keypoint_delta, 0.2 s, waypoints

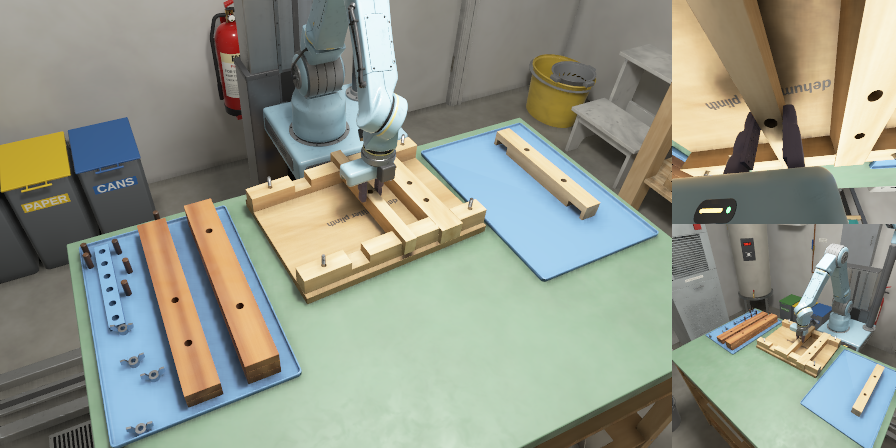R 86 751 882, 0 100 1, 88 0 47, 26. Base. Camera 821, 0 69 72, 100 0 0

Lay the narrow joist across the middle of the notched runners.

R499501501524500511479500487
